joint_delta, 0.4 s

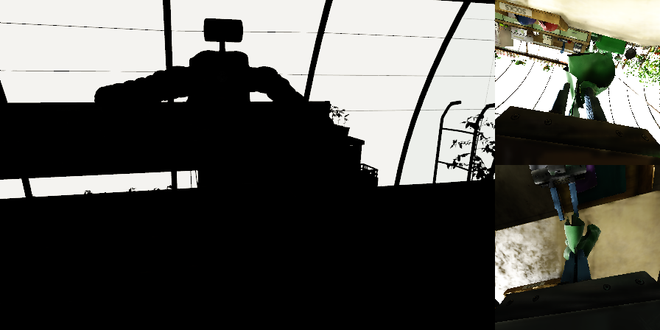R joints 78 37 -74 105 82 -101 67, 760 -103 1097, 0 0 -100, 0 100 0, 2. L joints 67 19 -106 116 -29 -99 100, 692 -111 982, 100 -5 0, 5 100 0, 29. Torso joints 755. Base. Camera 2051 -315 1282, -95 22 -23, 22 97 1

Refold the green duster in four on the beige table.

R500500500501500500501498 L504502507482507522505500 B500500500
